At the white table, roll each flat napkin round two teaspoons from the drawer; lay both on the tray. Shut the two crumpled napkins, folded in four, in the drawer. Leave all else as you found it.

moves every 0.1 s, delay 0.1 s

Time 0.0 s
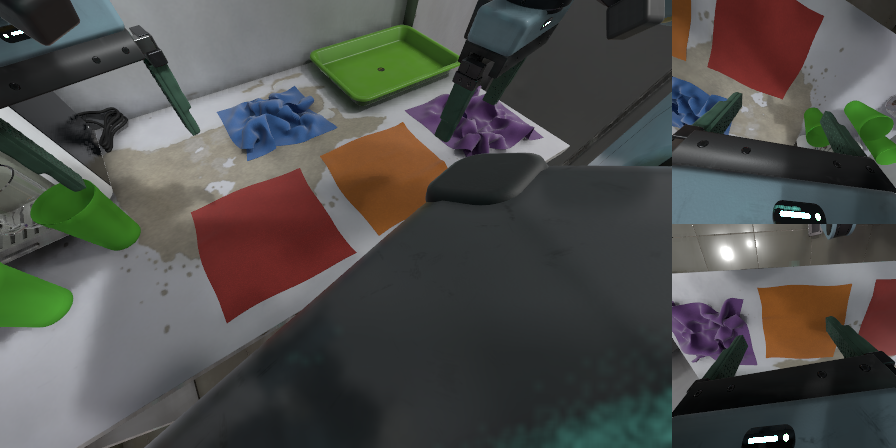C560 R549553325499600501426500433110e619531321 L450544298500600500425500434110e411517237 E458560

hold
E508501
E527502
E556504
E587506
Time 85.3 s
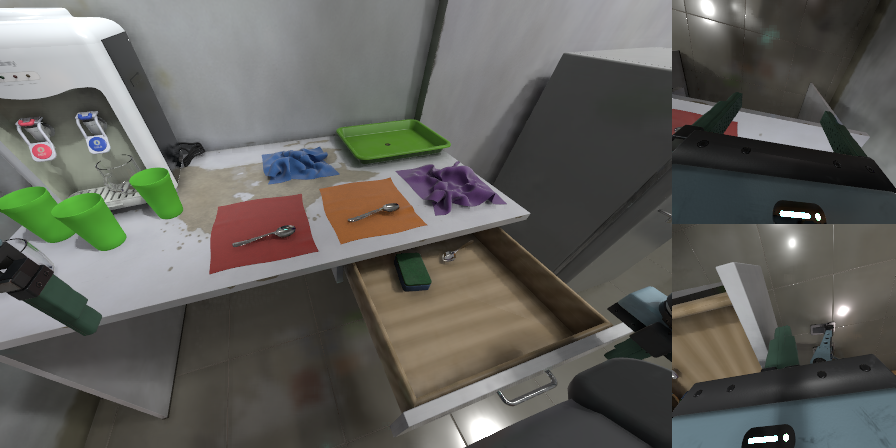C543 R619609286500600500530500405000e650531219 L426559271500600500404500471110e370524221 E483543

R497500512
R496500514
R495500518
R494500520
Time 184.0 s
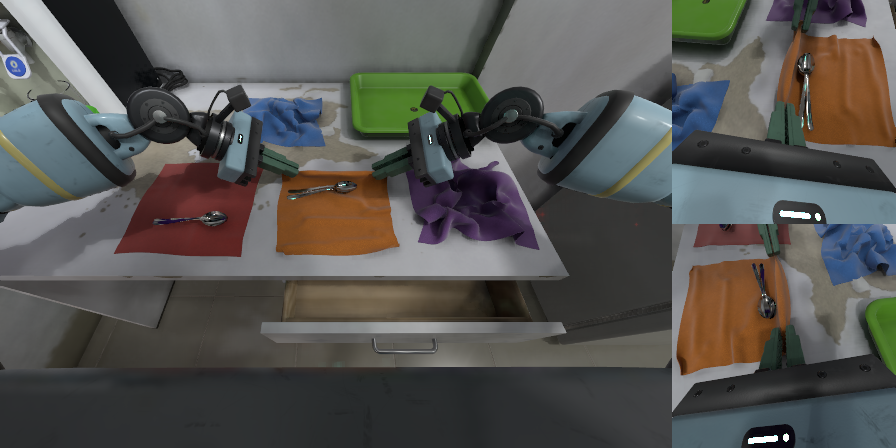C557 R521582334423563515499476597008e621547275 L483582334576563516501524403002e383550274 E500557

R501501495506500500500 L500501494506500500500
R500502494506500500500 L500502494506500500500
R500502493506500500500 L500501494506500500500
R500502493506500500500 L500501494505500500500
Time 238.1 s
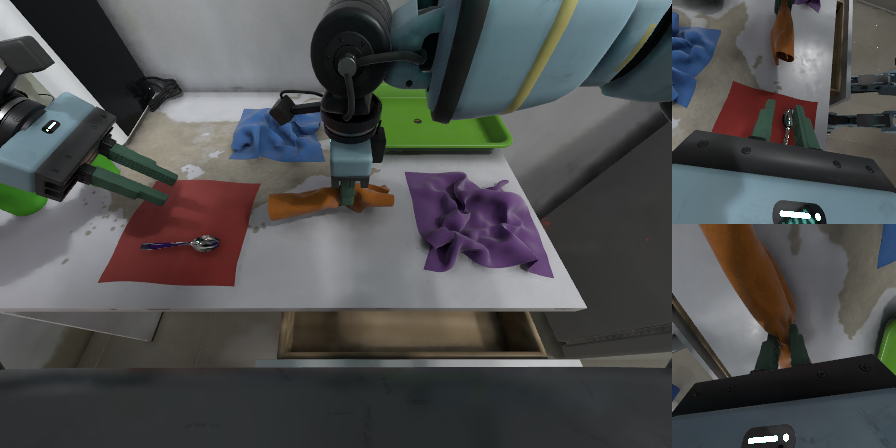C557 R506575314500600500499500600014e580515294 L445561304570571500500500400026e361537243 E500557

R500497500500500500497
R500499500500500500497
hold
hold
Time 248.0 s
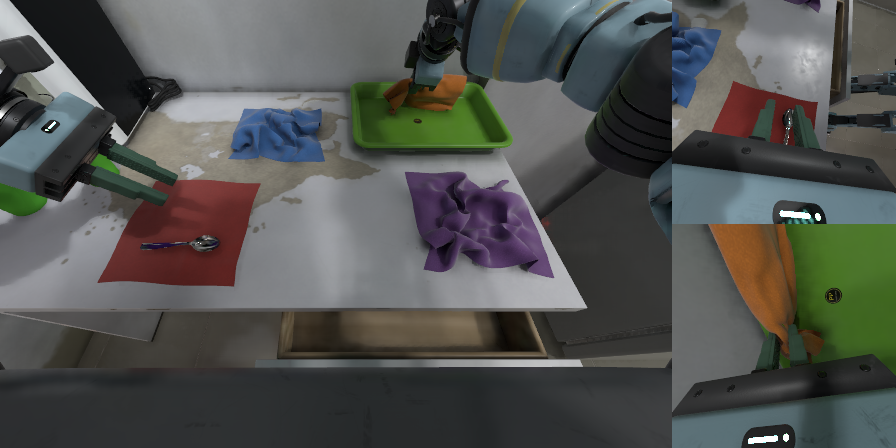C557 R549575400500584555489554417013e574526297 L445561304570571500500500400026e361537243 E500557

hold
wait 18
R500500499
R500501498
R500502496
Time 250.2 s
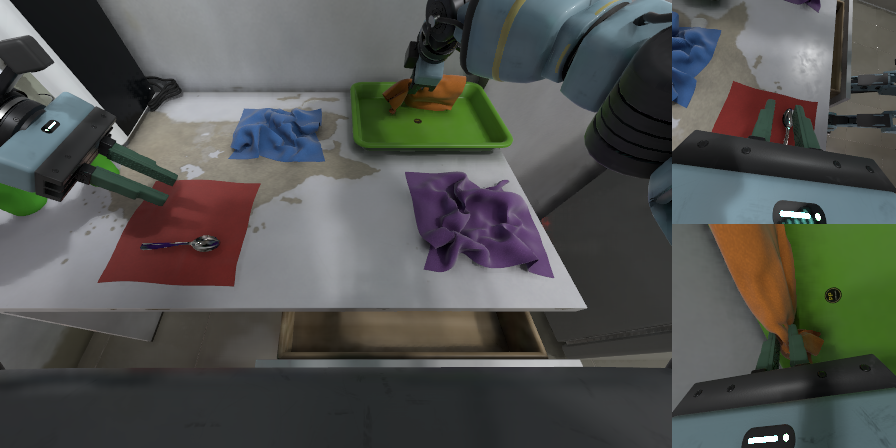C557 R549575400500584555489554417013e575525297 L445561304570571500500500400026e361537243 E500557

R500502495499501500500
R501503494
R500503493
R500504492
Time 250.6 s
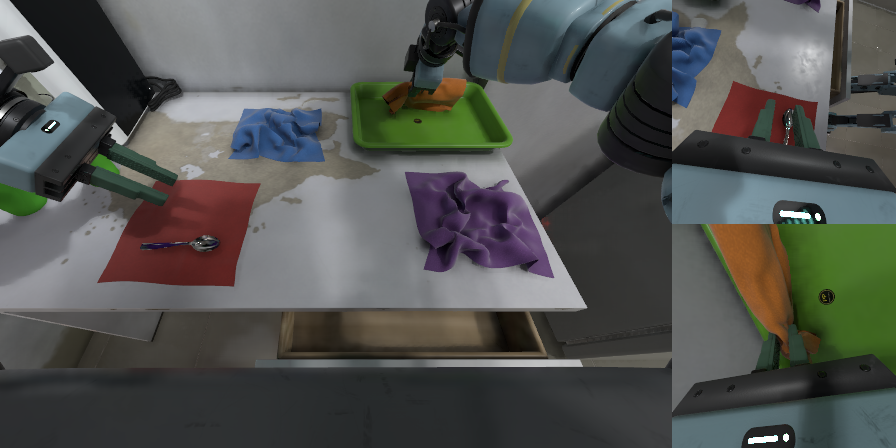C557 R549577397500584554488554417013e578524296 L445561304570571500500500400026e361537243 E500557

R500504491499500500500
R500505491
R501506492498500500500
R500506492497500500500
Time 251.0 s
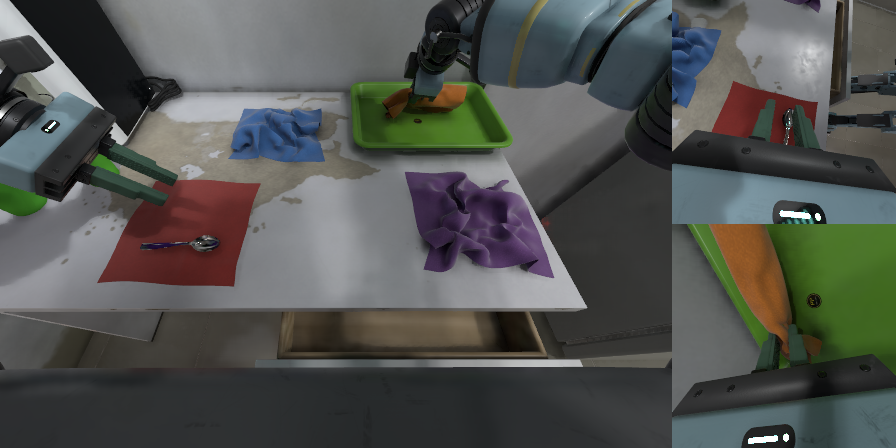C557 R549579394500585553488553416013e582523295 L445561304570571500500500400026e361537243 E500557

R500506492497500500500
R500506493497500500500
R500506493e502496499
R500506492497500500500
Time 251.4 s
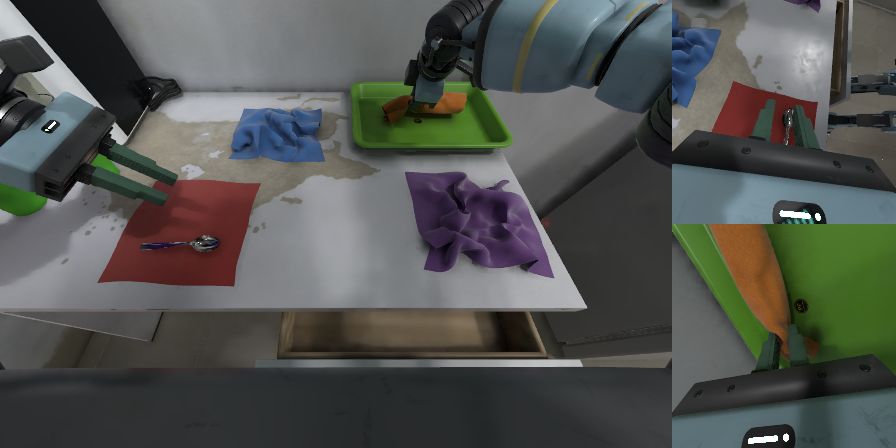C557 R549582390500587550488549414013e583523295 L445561304570571500500500400026e361537243 E500557

R500505493497500500500
R500505494497500500500
R500505494497500500500
R500504495497500500500
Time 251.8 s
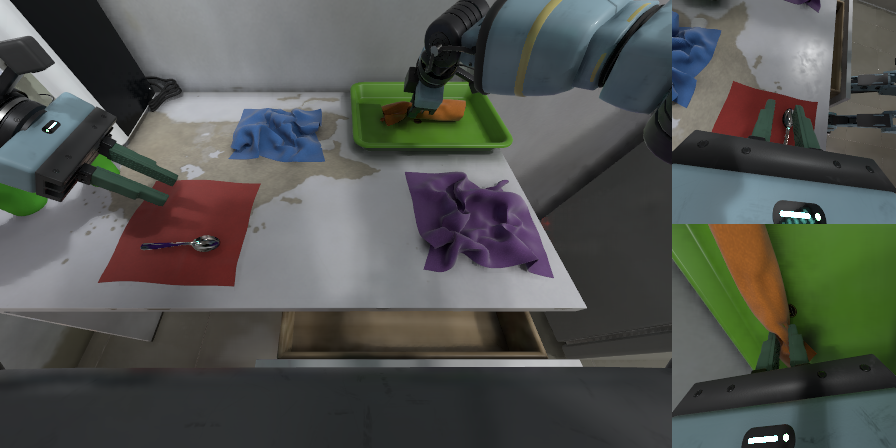C557 R549584387500589546488546412013e584523295 L445561304570571500500500400026e361537243 E500557

R500503496497500500500
R499502497
R499502498
hold
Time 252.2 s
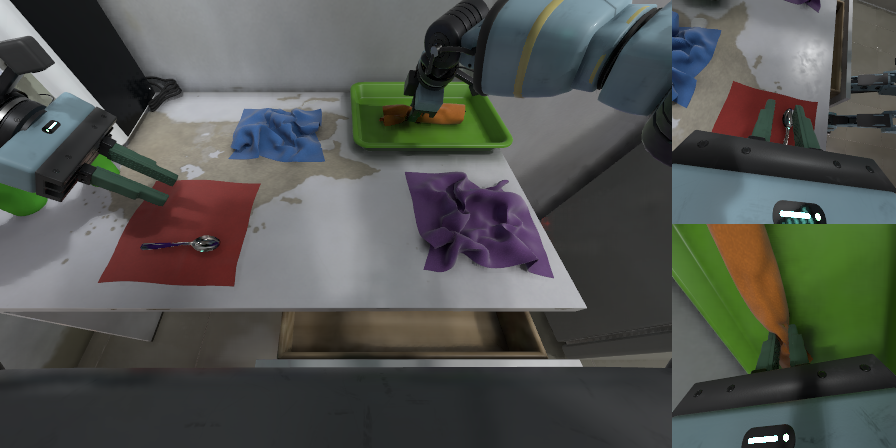C557 R549585386500590544488543411013e584523295 L445561304570571500500500400026e361537243 E500557

hold
hold
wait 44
R501500499
R501501499499500500500
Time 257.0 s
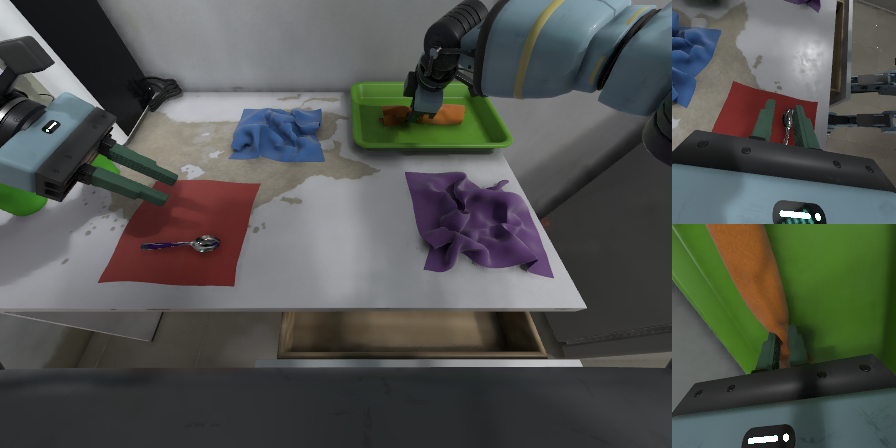C557 R549586386500590544488543411013e585523295 L445561304570571500500500400026e361537243 E500557

R500502499
R500502499498500500500
R500502498
R500502498499499500500
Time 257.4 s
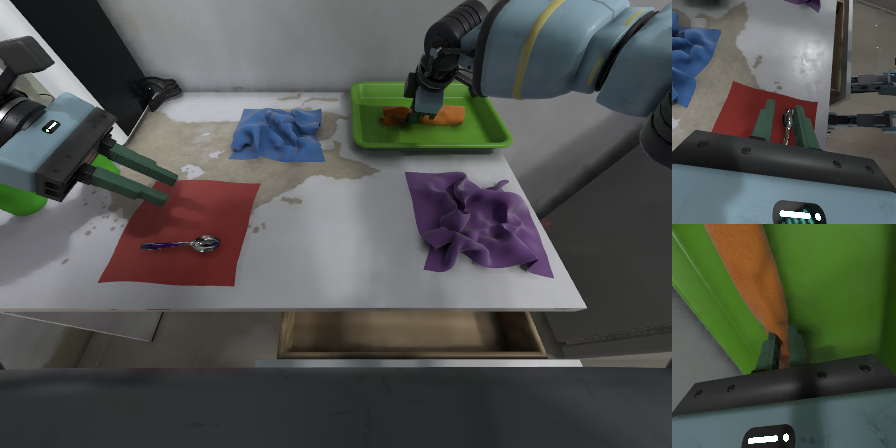C557 R549586385500591542488541410013e584524295 L445561304570571500500500400026e361537243 E500557

R501503499499499500500
R500503499498500500500
R500503498
R500502498499500499500
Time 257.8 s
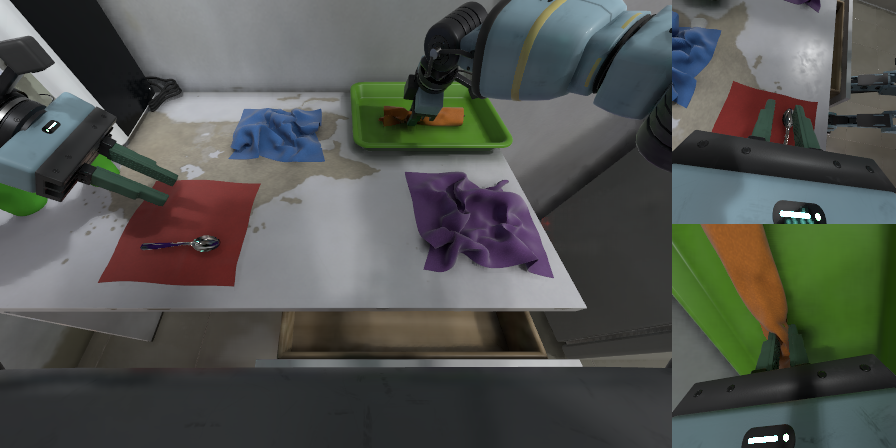C557 R549588385500592540488540409013e584524295 L445561304570571500500500400026e361537243 E500557

R501502499498500500500
R500503499498500500500
R500500500500500500500
R500500500500500500500
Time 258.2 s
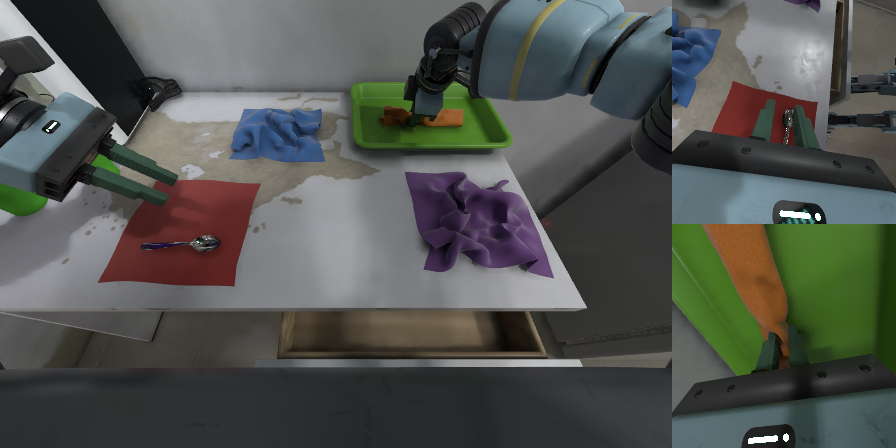C557 R549588384500592539489539409013e584524295 L445561304570571500500500400026e361537243 E500557

hold
hold
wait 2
R500500500500500500514
R500500500500500500505
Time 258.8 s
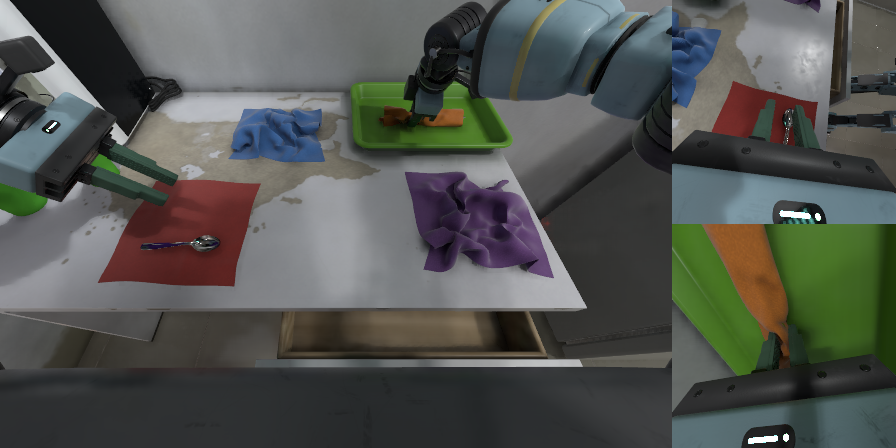C557 R549588384500592539488539409014e584524295 L445561304570571500500500400026e361537243 E500557

hold
R500501500499500500497
R500500501500500500504
hold
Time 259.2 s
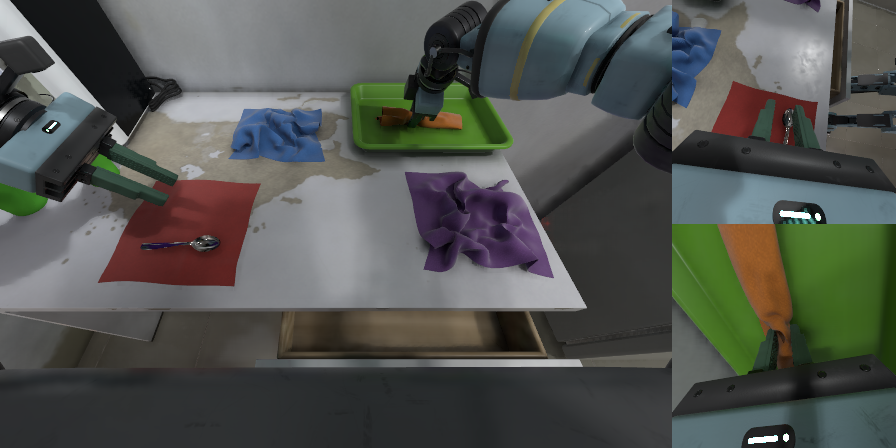C557 R549587384500592539488538408023e583524295 L445561304570571500500500400026e361537243 E500557

R500501500500500500505
R500500500
R500501500500500500506
hold
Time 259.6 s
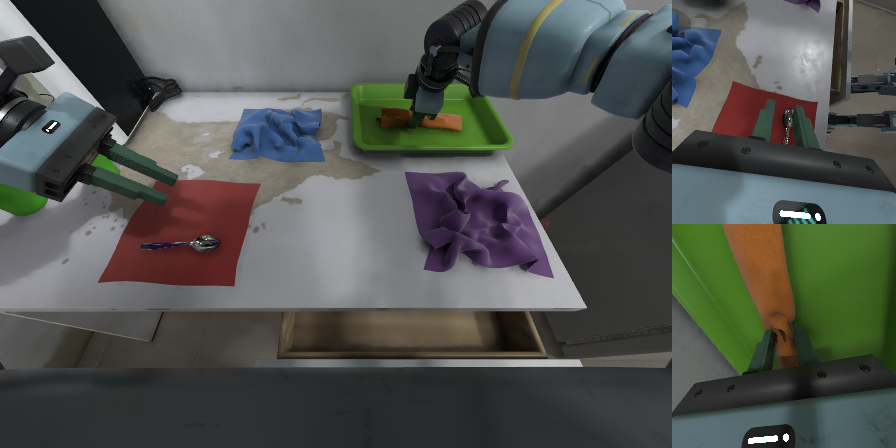C557 R549587384500592539488539408033e583524295 L445561304570571500500500400026e361537243 E500557

R500501500500500500505
hold
R500501500500500500505
hold
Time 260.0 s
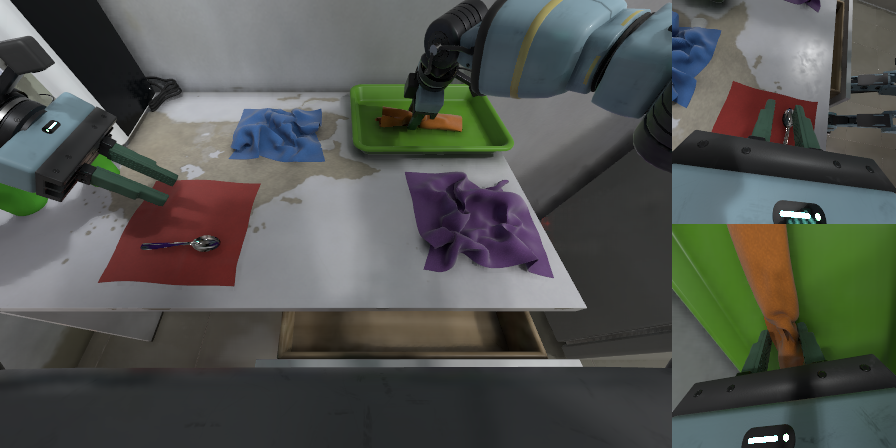C557 R549586385500592539488539409042e583524295 L445561304570571500500500400026e361537243 E500557

R500501500499500500506
hold
R500502500500500500504
hold
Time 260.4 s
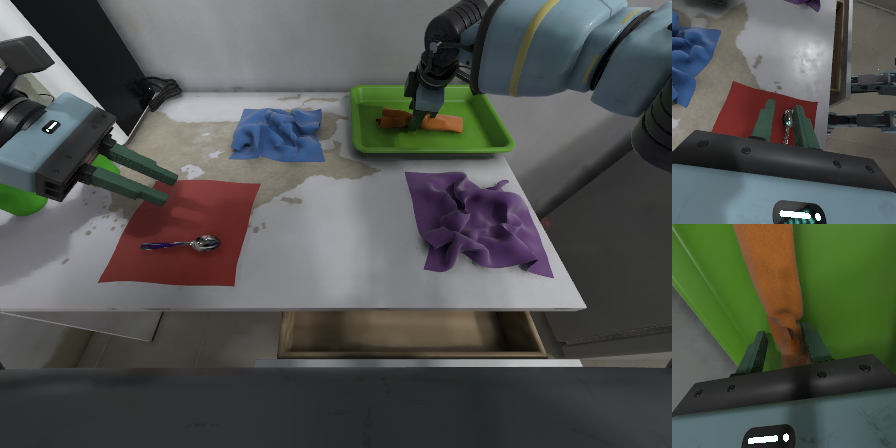C557 R549586385500592538489538408052e583524295 L445561304570571500500500400026e361537243 E500557

R500502500
hold
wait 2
R500499499
R500495499
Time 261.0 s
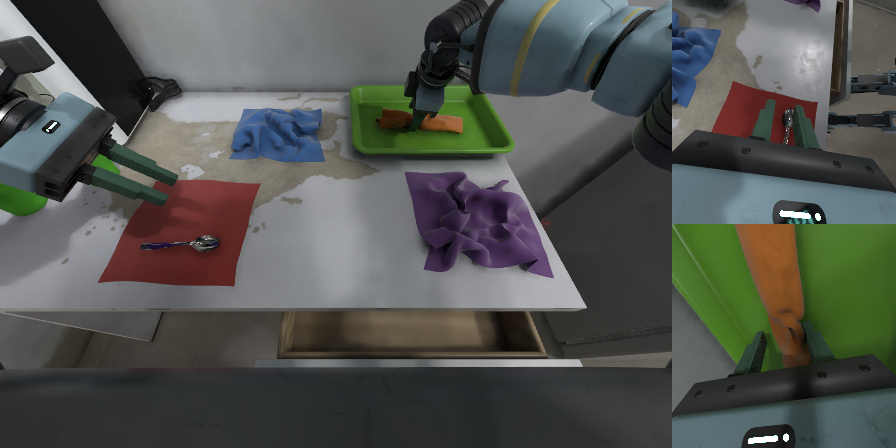C557 R549586384500592538489538408052e583524295 L445561304570571500500500400026e361537243 E500557

R501490498
R500485496
R500481493
R500479491
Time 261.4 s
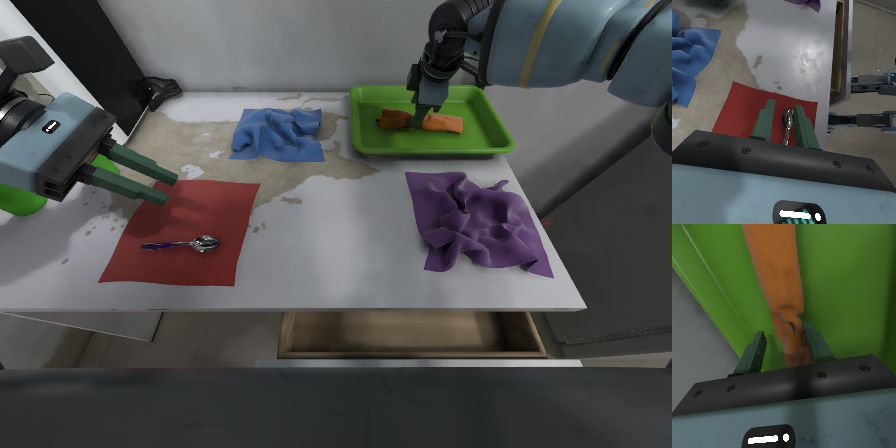C557 R549580382500592539489538408052e586520294 L445561304570571500500500400026e361537243 E500557

R501478490
R500479489
R500482490
R500486491
